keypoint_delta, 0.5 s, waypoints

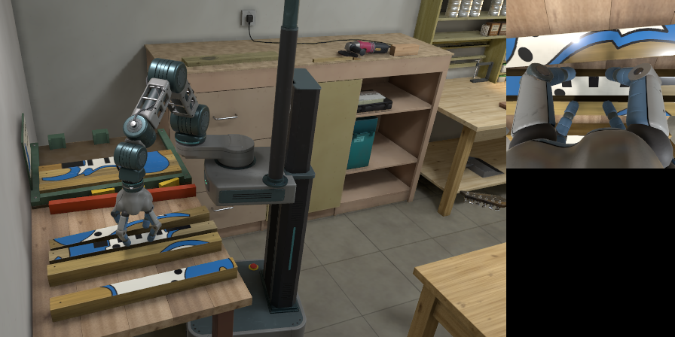R -301 881 1137, 0 100 0, 92 0 -38, 76, tips 0 -48 157, 47 0 157, 0 47 157, -47 0 157. Base. Camera 1770, 3 49 87, 100 -6 0

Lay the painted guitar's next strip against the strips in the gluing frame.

R500524500504499498496499502t500500500i500500500m500500500r500500500
